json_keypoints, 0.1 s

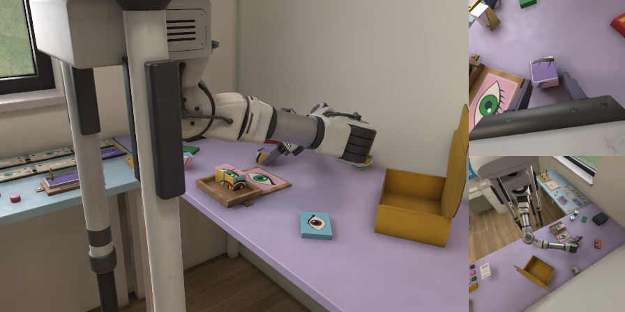R 723 290 24, -34 62 -71, 88 48 0, 60. Base. Camera -103 -607 521, 56 74 -38, 80 -60 1
{"arm": {"points": [763.9, 215.0, 108.6, 688.0, 270.4, 23.9, 758.4, 308.8, 23.8]}, "base": [0.0, 0.0, 0.000]}

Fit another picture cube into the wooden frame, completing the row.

{"arm": {"points": [764.0, 214.9, 108.9, 696.9, 275.0, 24.1, 749.7, 303.8, 24.1]}}
